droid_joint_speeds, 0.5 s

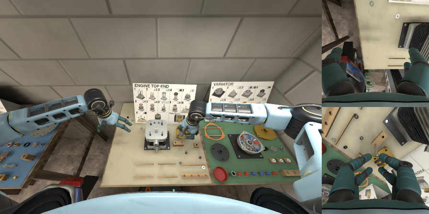R joints 77 47 -103 115 -108 74 -154, 391 -148 953, 0 0 -100, 70 71 0, 15, tips 18 -15 131, 19 16 131, -19 14 131, -19 -14 131. L joints 71 66 -87 120 -104 82 -35, 398 245 1004, -1 0 -100, 0 -100 0, 112, tips 19 77 124, 19 -77 124, -19 -77 124, -19 77 125. Torso joints 832. Base. Head 0 52. Camera 129 0 1526, 62 0 -79, 0 -100 0

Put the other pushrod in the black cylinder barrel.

[-0.01, 0.00, -0.01, -0.01, -0.01, -0.01, 0.00, 1.00, 0.000, 0.022, -0.001, 0.000, -0.013, 0.001, 0.000, -0.018, -0.001, 0.000, 0.015, 0.000, 0.00, 0.00, 0.00, 0.00, 0.00, 0.00, 0.00, 0.00, 0.000, 0.000, 0.000, 0.000, 0.000, 0.000, 0.000, 0.000, 0.000, 0.000, 0.000, 0.000, 0.000, 0.000, 0.000, 0.000, 0.00, 0.00]
